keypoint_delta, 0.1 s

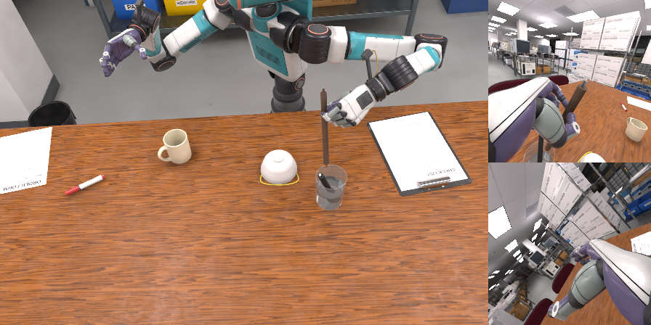R -419 775 1018, 35 4 -94, -94 -3 -35, 93, tips 15 -10 122, 21 103 119, 4 105 123, -13 105 119, -28 101 98. L 124 858 834, -77 61 18, 42 26 87, 0, tips 18 -34 104, 19 -60 104, 7 -32 70, -8 -29 64, -17 -31 56. Camera 1165, -7 78 62, 100 10 0

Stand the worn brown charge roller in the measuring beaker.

R500500500500500500500500500 L500501500501499500501499500t500497497i501506497m500500500r500500499l500500501
